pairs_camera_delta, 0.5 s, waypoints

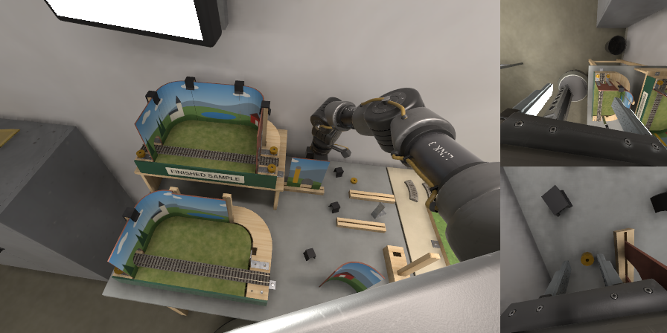R 244 14 928, 0 62 79, -12 78 -61, 50. L -456 89 275, 0 61 79, 36 -74 57, 110. Base. Head -14 52. Camera 769, 0 -62 -79

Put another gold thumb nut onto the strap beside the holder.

R: position x=-1 y=+7 z=+9 | L: position x=+0 y=+0 z=+0 | base forward=+0 left=+0 turn_left=+0.0
